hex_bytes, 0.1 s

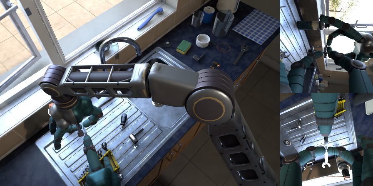R -257 895 391, 0 100 0, -91 0 -42, 4, tips 0 -17 209, 37 124 232, 0 15 210, -37 124 232. L -217 886 308, -41 12 90, -5 -99 11, 25, tips 0 28 232, 37 -164 207, 0 -25 235, -37 -164 207. Camera 1301, -1 85 53, 100 1 0

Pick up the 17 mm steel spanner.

800800800800800800FFF800800800800800800800800800800800800800800800800800800EC58007EA801800800800800825801800800800
